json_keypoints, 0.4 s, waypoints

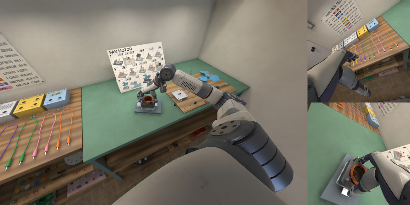R 504 -288 67, 2 -1 -100, 66 75 0, 92, tips 15 -6 125, 24 100 126, 7 102 126, -10 41 59, -21 40 53. L 380 400 304, 0 0 -100, -100 0 0, 96, tips 15 12 123, 21 -106 124, 4 -106 125, -13 -107 122, -28 -104 102. Base. Camera 115 -47 530, 55 -40 -73, -59 -81 0
{"right": {"points": [501.8, -286.4, 187.3, 467.2, -329.8, 67.0, 541.5, -246.0, 67.5], "thumb": [14.8, -6.3, 124.7], "index": [23.9, 99.5, 126.3], "middle": [6.5, 101.8, 125.9], "ring": [-9.8, 40.7, 58.8], "little": [-21.2, 39.8, 53.3]}, "left": {"points": [380.4, 400.3, 423.8, 322.4, 400.2, 303.8, 438.4, 400.3, 303.8], "thumb": [15.1, 12.0, 123.1], "index": [21.1, -105.7, 124.2], "middle": [4.0, -106.2, 125.3], "ring": [-12.5, -106.9, 121.5], "little": [-28.1, -104.4, 102.2]}, "base": [0.0, 0.0, 0.000]}

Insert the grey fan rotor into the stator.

{"right": {"points": [501.0, -285.9, 197.2, 465.2, -330.5, 77.0, 541.6, -244.3, 77.5], "thumb": [14.8, -9.3, 123.7], "index": [23.9, 102.2, 125.4], "middle": [6.5, 102.7, 125.8], "ring": [-9.8, 40.5, 62.9], "little": [-21.3, 39.5, 57.0]}, "left": {"points": [380.5, 400.2, 424.0, 322.4, 400.1, 304.0, 438.4, 400.2, 304.0]}, "base": [0.0, -0.1, 0.000]}
